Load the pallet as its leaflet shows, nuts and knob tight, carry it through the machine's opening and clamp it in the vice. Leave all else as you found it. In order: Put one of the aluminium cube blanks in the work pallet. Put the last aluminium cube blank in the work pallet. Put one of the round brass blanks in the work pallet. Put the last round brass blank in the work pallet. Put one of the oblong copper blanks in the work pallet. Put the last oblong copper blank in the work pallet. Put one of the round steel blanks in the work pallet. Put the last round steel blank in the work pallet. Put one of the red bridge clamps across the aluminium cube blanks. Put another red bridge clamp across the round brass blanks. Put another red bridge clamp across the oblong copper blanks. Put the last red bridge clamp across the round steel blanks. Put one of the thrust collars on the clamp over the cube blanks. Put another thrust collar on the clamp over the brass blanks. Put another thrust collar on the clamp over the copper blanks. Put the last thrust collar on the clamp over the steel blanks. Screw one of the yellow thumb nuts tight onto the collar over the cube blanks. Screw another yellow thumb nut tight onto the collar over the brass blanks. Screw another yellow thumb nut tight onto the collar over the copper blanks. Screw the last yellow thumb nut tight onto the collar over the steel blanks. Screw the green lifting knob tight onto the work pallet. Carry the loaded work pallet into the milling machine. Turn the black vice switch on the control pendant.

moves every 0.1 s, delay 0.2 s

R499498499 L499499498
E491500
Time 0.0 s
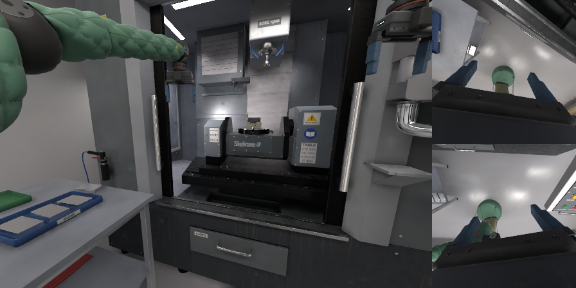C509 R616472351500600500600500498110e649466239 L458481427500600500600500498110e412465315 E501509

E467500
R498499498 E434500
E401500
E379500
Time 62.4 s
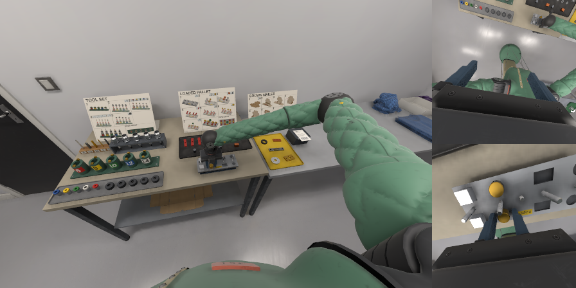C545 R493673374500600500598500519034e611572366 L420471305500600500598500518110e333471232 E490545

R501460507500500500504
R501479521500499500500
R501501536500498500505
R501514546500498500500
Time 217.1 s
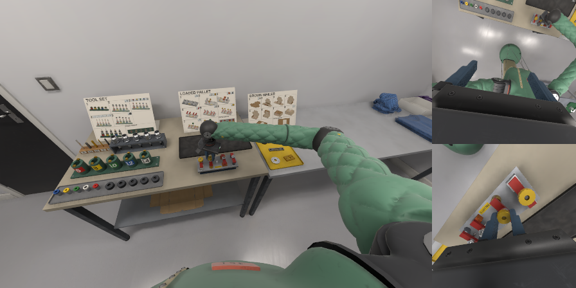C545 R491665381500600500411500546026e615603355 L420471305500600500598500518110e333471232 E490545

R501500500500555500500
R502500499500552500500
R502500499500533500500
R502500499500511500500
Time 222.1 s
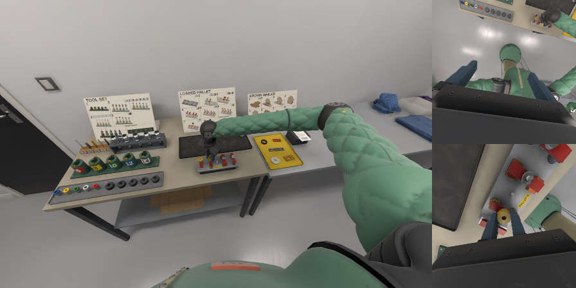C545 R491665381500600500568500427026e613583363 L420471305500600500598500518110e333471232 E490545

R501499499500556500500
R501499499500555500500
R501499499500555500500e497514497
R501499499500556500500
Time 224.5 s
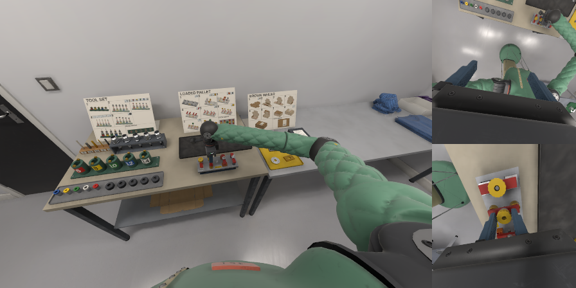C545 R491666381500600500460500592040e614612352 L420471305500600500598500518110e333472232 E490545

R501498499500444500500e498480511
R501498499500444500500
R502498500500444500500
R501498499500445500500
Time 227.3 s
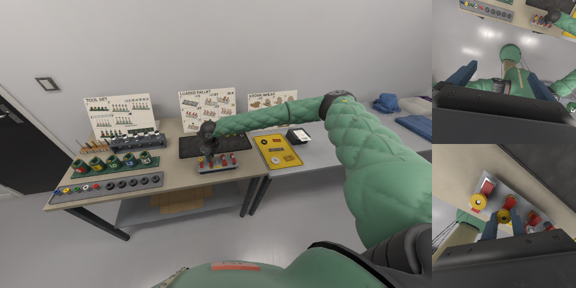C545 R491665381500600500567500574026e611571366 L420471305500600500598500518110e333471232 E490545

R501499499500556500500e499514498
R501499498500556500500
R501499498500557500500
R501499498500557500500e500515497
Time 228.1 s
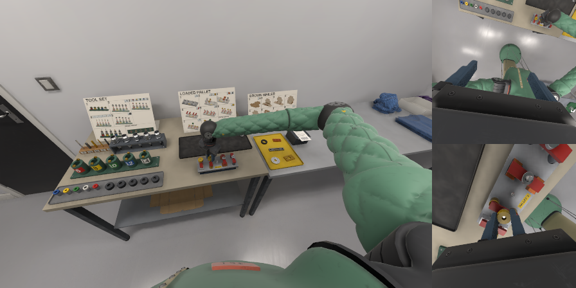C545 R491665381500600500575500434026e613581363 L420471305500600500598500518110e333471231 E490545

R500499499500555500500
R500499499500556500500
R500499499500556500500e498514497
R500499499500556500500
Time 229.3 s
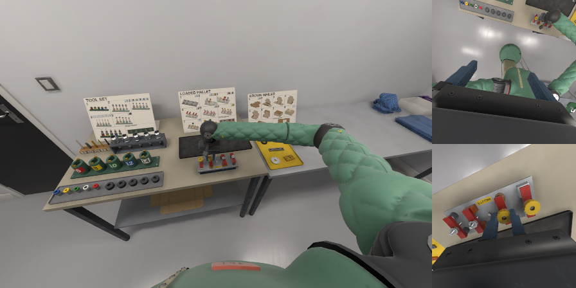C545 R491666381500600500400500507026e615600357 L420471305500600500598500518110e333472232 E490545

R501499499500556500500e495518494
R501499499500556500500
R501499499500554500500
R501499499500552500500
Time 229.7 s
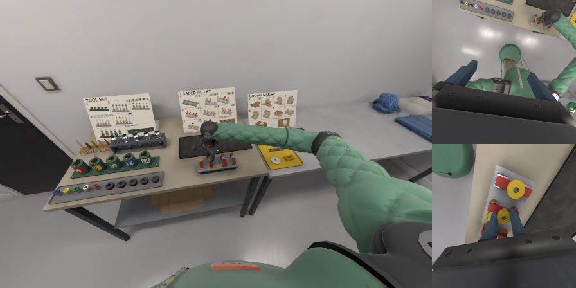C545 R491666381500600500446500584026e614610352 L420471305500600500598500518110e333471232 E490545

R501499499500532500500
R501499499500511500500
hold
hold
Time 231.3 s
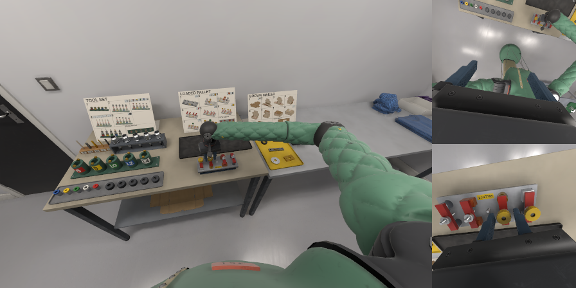C545 R491666381500600500411500454040e615597358 L420472305500600500598500518110e333472232 E490545

R501498499500444500500
R501498499499445500500
R501499499500444500500
R501498499500446500500e495486506
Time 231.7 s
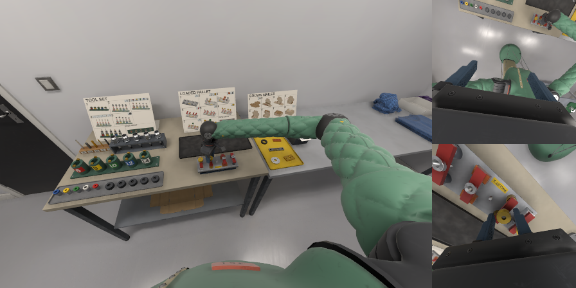C545 R491666381500600500476500403040e614589361 L420471305500600500598500518110e333471232 E490545

R501499499500446500500
R501498500500445500500
R501499499499444500500
R501498499499445500500e495486506
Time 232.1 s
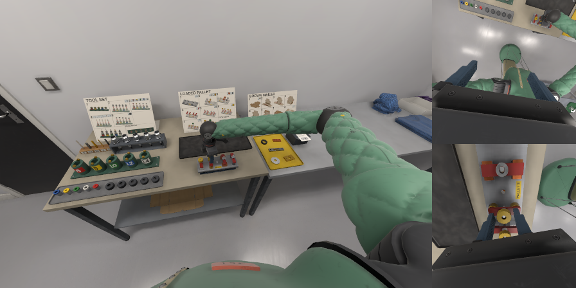C545 R491666381501600500555500417040e613584363 L420472305500600500598500518110e333472232 E490545

R501499499500445501500
R501498499500444501500
R502498499500446500500
R501498499500445500500
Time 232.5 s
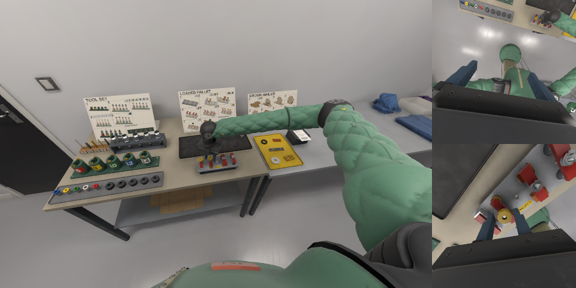C545 R491666381500600500597500474040e612579364 L420471305500600500598500518110e333471232 E490545

R501499499500445500500e493488505
R501499499500445500500
R501498500500445500500
R501499499500453500460
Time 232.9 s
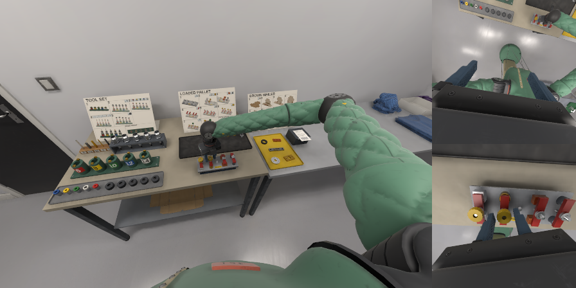C545 R491666381500600500578500562040e611572366 L420471305500600500598500518110e333471232 E490545

R501498499500491500500
R501499499500532500500e498507500
R501499499500551500500
R501499499500556500500
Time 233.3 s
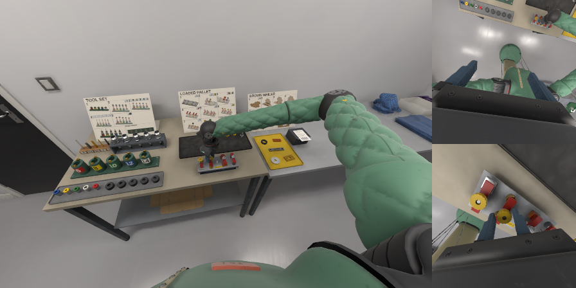C545 R491666381500600500560500580027e610571366 L420471305500600500598500518110e333471232 E490545

R501499499500555500500
R501499499500556500500
R501499499500556500500e498513498
R501499499500555500500
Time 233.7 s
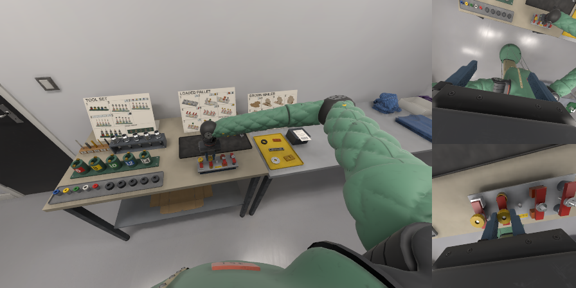C545 R491665381500600500599500511026e612575365 L420471305500600500598500518110e333471232 E490545

R501499499500555500500
R501499499500556500500
R500499499500555500500e497513498
R500499499500555500500
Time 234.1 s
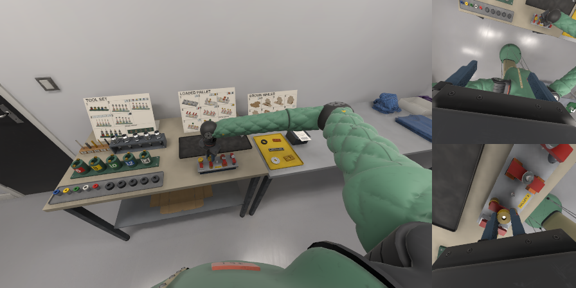C545 R491666381500600500568500426026e613582363 L419471305500600500598500518110e333471232 E490545

R500499499500556500500
R500499499500555500500
R500499499500555500500
R500499499500555500500
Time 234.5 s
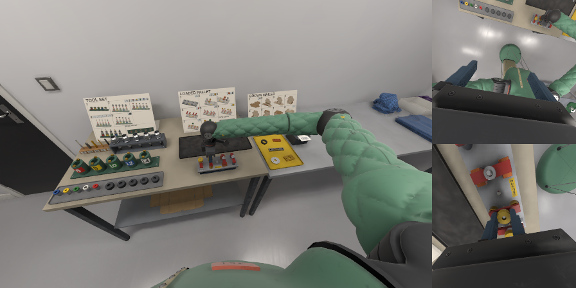C545 R491666381500600500491500400026e614588361 L419471305500600500598500518110e333472232 E490545

R500499499500555500500e497514497
R500499499500556500500
R500499499500556500500
R501499499500555500500
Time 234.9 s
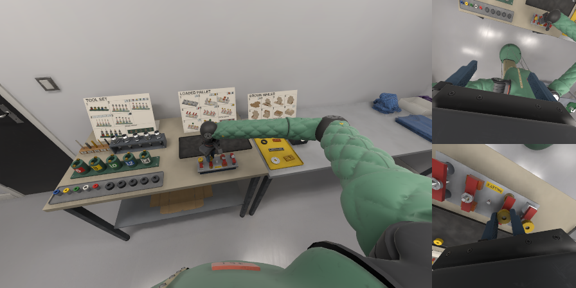C545 R491666381500600500421500439026e614594359 L419471305500600500598500518110e333471232 E490545

R501499499500556500500
R501499499500556500500e496516495
R501499499500556500500
R501499499500554500500
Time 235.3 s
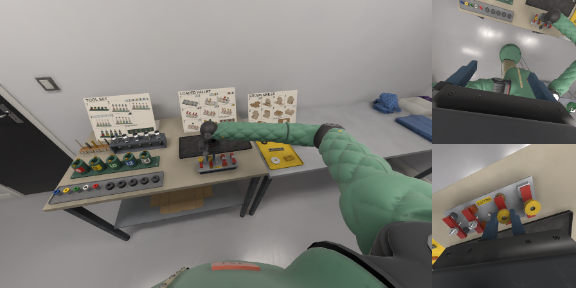C545 R491666381500600500400500508026e615600356 L420471305500600500598499518110e333471232 E490545

R501499499500556500500
R501499499500555500500e495518494
R501499499500555500500
R501499499500552500500
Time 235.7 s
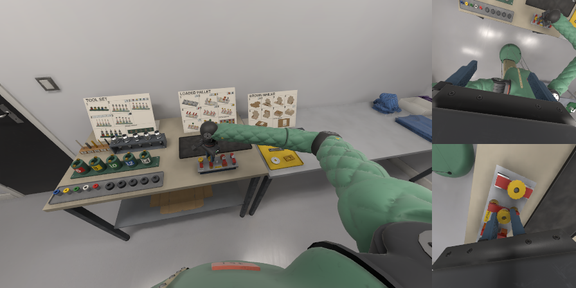C545 R491666381500600500446500584026e614609352 L420471305500600500598500518110e333471232 E490545

R501499499500533500500
R501499499500514500500
hold
hold
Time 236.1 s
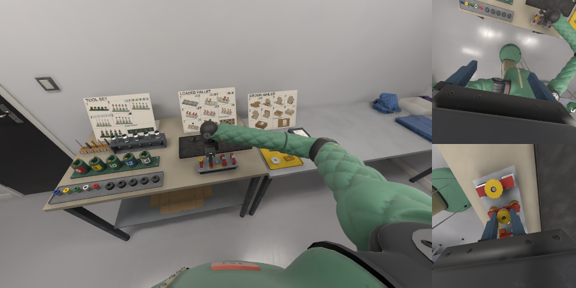C545 R491666381500600500491500600026e614614350 L420471305500600500598500518110e333471232 E490545

R501499499500501500513
hold
hold
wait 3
R501499499500501500500
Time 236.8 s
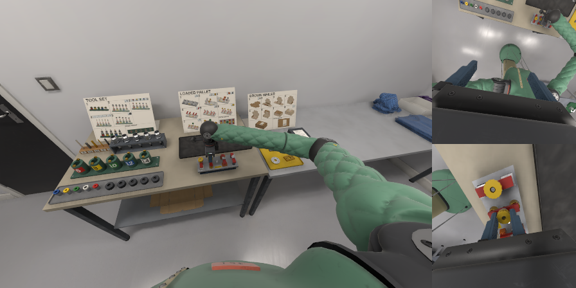C545 R491666381500600500492500600030e614614350 L420471305500600500598500518110e333471232 E490545

hold
R501496499500497500500
R501483499500478500500
R502472501500458500500
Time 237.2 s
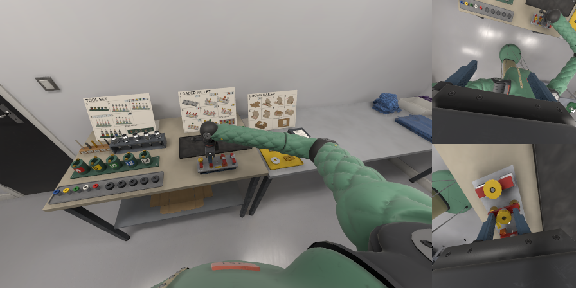C545 R491666381500600500491500600039e613614350 L420471305500600500598500518110e333471232 E490545

R506480511500450500500e503473512
R510496521500450500500e504476509
R513504526500452500500e503481507
R513505526500452501503
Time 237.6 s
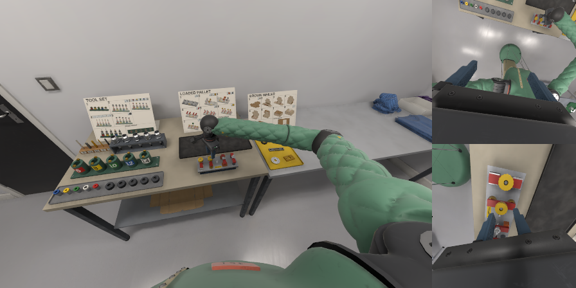C545 R492659384500600500437500578039e615606354 L420471305500600500598500518110e333471232 E490545

R512505526500452501500
R512504527500451500500
R512505525500452500500
R513504526500451500500
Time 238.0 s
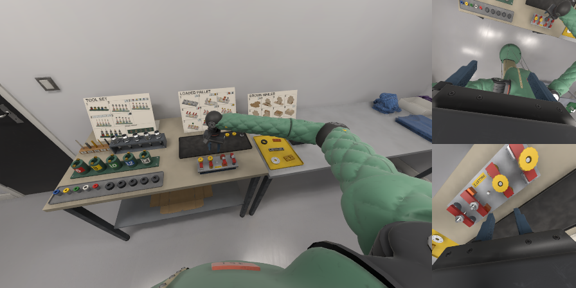C545 R498662397500600500400500507042e617597356 L420471305500600500598500518110e333471232 E490545

R513505526501451500500
R512504526501452501500
R512504526500452501503e495489506
R513505527500451500500e493489507
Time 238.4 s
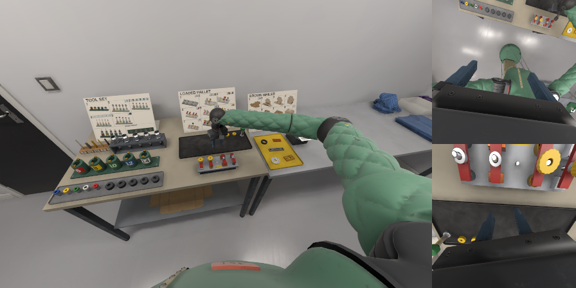C545 R502664408500600500416500446042e617593358 L419471305500600500598500518110e333471232 E490545

R512504527501451500500e492490507
R512505526500451500500e491494506
R512504526500452500500e491493506
R512505525500452500500e489489508
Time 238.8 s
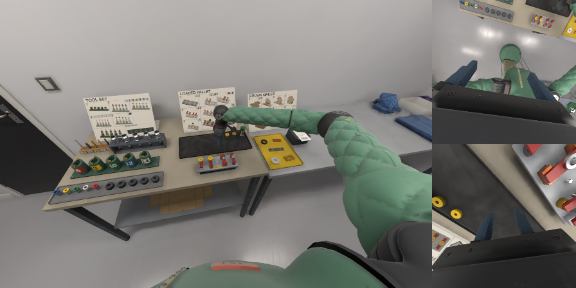C545 R507667421500600500482500402045e616587360 L420471305500600500598500518110e333471231 E490545

R512504526501451501500e489489508
R512504527501451501500e487497507
R512505526500452500500e486501506
R511504524500454500503e485501506
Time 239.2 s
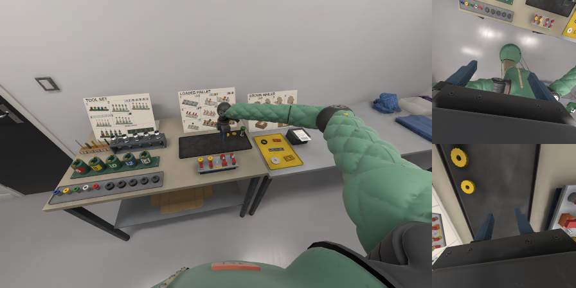C545 R512670431500600500544500410045e614583362 L420471305500600500598500518110e333471231 E490545

R512504525501454500500e485501506
R513505525501452500500e484503506
R512505524500453500500e482503507
R511504525500454500500
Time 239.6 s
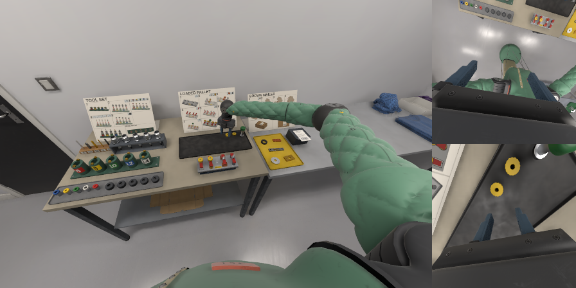C545 R516673443500600500592500460048e611582364 L420471305500600500598500518110e333472231 E490545

R509502519501465500500
R505500508501483500500
hold
hold
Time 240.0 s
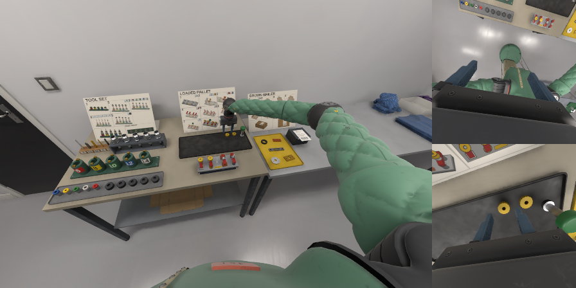C545 R520674452500600500599500517048e607582365 L420471305500600500598500518110e333471231 E490545

R501499499500500500500
R501499499
hold
hold
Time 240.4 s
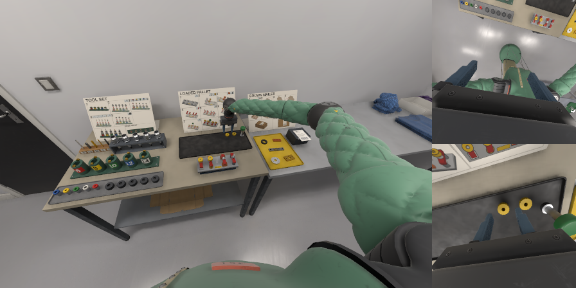C545 R520674452500600500598500518048e606582365 L420471305500600500598500518110e333471231 E490545

R500509499
R500519499
R501522499
R501516499
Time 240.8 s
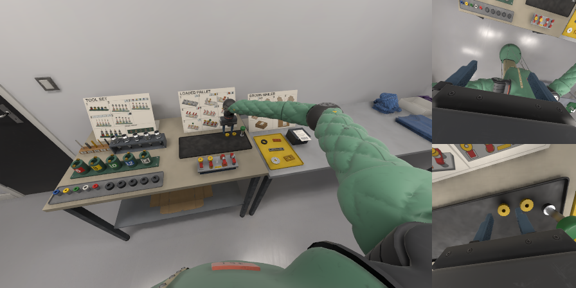C545 R520679452500600500598500518048e605584365 L420471305500600500598500518110e333471231 E490545

R501508499
hold
R502499499
R501499499500500500460
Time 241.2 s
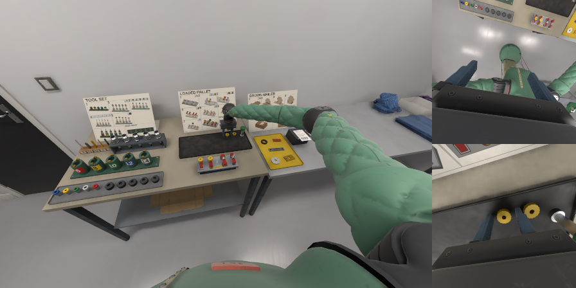C545 R520684452500600500598500518048e604587365 L420471305500600500598500518110e333471231 E490545

R501499499500500500460
R501499499500500500460
R501499499500500500471
hold
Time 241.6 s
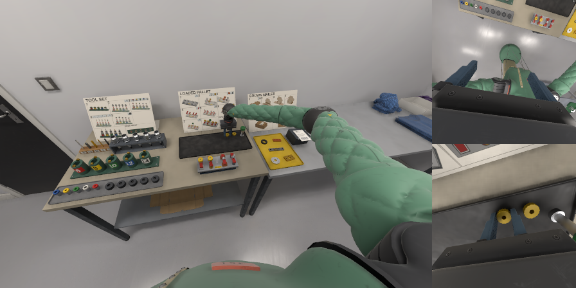C545 R520684452500600500598500518028e604587365 L420471305500600500598500518110e333471231 E490545

hold
R501489499
R500480495
R498478477
R495481457
R494482448
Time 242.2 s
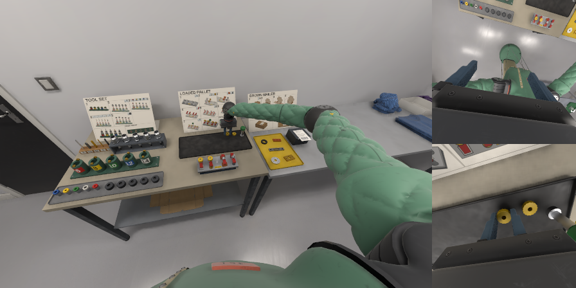C545 R520679450500600500598500518028e608584364 L420471305500600500598500518110e333471231 E490545

R493483446
R493484447
R493484447
R493483448e514493494
